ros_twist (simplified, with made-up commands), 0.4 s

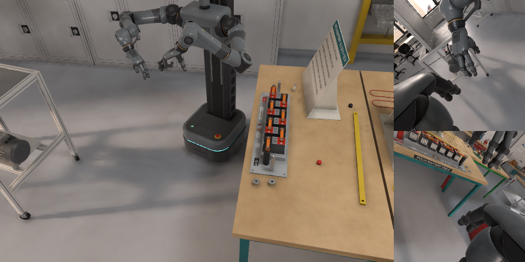R 559 -120 202, 0 0 -100, 35 94 0, 96, tips 17 -13 122, 29 106 123, 6 107 124, -13 40 66. L 562 126 302, 0 -1 -100, -36 93 -1, 96, tips 17 14 122, 29 -106 123, 6 -107 124, -13 -40 66. Base. Camera 1688 1090 1229, -58 -44 -68, -55 83 -7

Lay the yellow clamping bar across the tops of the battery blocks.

right_twist: {linear: {x: 0.002, y: 0.000, z: -0.001}, angular: {x: 0.00, y: 0.00, z: 0.00}}
right_gripper: {position: 0.096}
right_thumb: {thumb_x: 0.000, thumb_y: 0.000, thumb_z: 0.000}
right_index: {index_x: 0.000, index_y: 0.000, index_z: 0.000}
right_middle: {middle_x: 0.000, middle_y: 0.000, middle_z: 0.000}
right_ring: {ring_x: 0.000, ring_y: 0.000, ring_z: 0.000}
left_twist: {linear: {x: 0.000, y: 0.000, z: 0.000}, angular: {x: 0.00, y: 0.00, z: 0.00}}
left_gripper: {position: 0.096}
left_thumb: {thumb_x: 0.000, thumb_y: 0.000, thumb_z: 0.000}
left_index: {index_x: 0.000, index_y: 0.000, index_z: 0.000}
left_middle: {middle_x: 0.000, middle_y: 0.000, middle_z: 0.000}
left_ring: {ring_x: 0.000, ring_y: 0.000, ring_z: 0.000}
cmd_vel: {linear: {x: 0.300, y: 0.019}, angular: {z: 0.321}}
